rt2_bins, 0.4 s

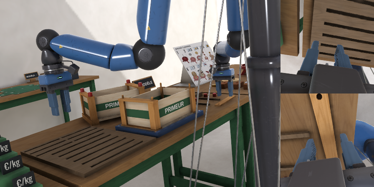R 300 -450 28, 0 0 -100, -99 -11 0, 50. L 407 411 167, 0 0 -100, 2 -100 0, 34. Base. Camera -489 939 383, 69 -70 -19, -72 -68 -13

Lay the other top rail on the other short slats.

0 127 130 107 128 128 128 139 128 128 128 128 128 128 164 128 128 128
